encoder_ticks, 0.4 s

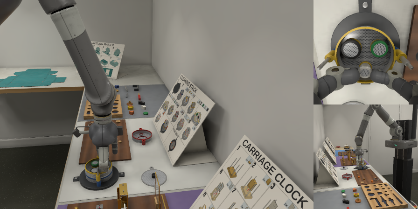R joints 13 39 -9 121 10 24 -105, 475 -162 55, 0 0 -100, 45 89 0, 16, tips 0 -22 158, 30 95 177, 0 17 160, -30 94 176. Torso joints 875. Base. Camera 188 -901 613, 52 76 -38, 83 -56 2
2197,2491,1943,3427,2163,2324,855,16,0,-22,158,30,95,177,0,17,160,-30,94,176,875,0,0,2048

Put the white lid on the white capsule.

2197,2491,1943,3427,2163,2324,855,13,0,-22,157,30,95,176,0,17,160,-30,94,177,875,0,0,2048
